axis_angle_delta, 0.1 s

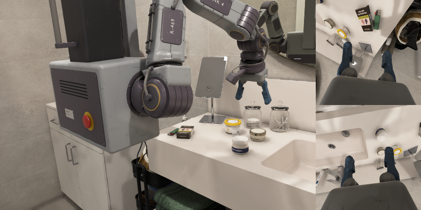R 365 -246 229, 24 10 -97, -16 99 7, 72. L 399 212 189, 39 -34 -86, 7 94 -34, 72. Base. Camera -375 -675 437, 63 74 -25, 75 -66 -7

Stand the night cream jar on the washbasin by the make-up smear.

right position: 0.6 1.7 -2.2; rotation: 0.29 0.04 -0.96 34.0
left position: 2.3 -3.4 -1.9; rotation: -0.57 0.18 0.80 29.1
base: 0.0 0.0 0.0
